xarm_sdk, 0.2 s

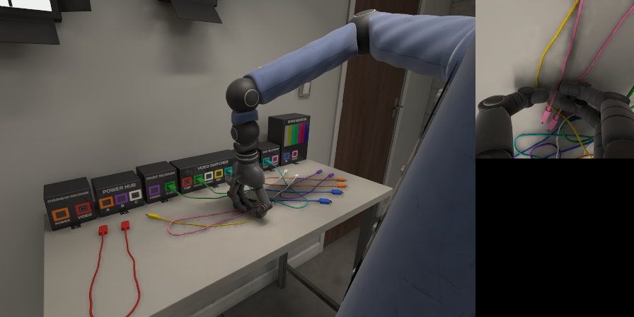R 626 -192 4, 1 -10 -99, 99 12 0, 15, tips 0 -20 158, 15 18 160, -15 18 160. Base. Camera 82 250 423, 77 -55 -33, -58 -81 0
arm.set_servo_cartesian([625.8, -192.2, 3.9, -180.0, 5.9, 96.6])
arm.set_gripper_position(85)
arm.move_thumb(0.0, -20.1, 158.0)
arm.move_index(15.2, 17.6, 159.5)
arm.move_middle(-15.2, 17.6, 159.8)
base.move(0.0, 0.0, 0.0)

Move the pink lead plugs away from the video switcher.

arm.set_servo_cartesian([625.7, -191.6, 0.6, -180.1, 5.8, 96.6])
arm.set_gripper_position(59)
arm.move_thumb(0.0, -18.3, 157.4)
arm.move_index(15.2, 16.0, 159.2)
arm.move_middle(-15.2, 15.9, 159.3)
